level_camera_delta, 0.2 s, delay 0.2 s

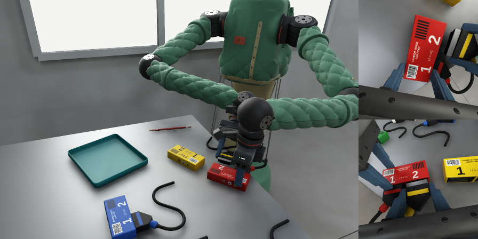R 162 489 677, -37 61 -70, -88 0 47, 46. L 192 490 588, -2 100 7, 47 -5 88, 54. Camera 524, 1 46 89, 100 -2 0

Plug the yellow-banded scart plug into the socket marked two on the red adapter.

R500511499500500500490 L500501501500499500491
